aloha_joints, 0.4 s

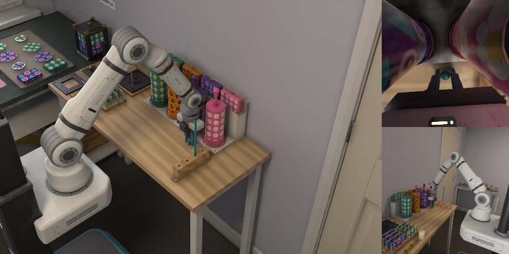R joints 10 38 110 0 31 -10, 557 -83 18, 1 0 -100, 0 -100 0, 24. Torso joints 429. Base. Camera -421 -1155 1359, 51 56 -66, 74 -67 0
[0.166, 0.672, 1.926, 0.001, 0.534, -0.171, 0.22, 0.429, 0.000, 0.000, 0.000]

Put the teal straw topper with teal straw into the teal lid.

[0.166, 0.671, 1.928, 0.001, 0.534, -0.171, 0.18, 0.429, 0.000, 0.000, 0.000]
